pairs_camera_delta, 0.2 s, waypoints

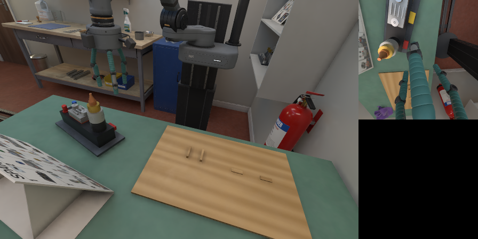R -247 -129 633, -8 80 59, -43 -56 70, 90. Base. Camera 507, 8 -80 -60

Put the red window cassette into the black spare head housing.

done
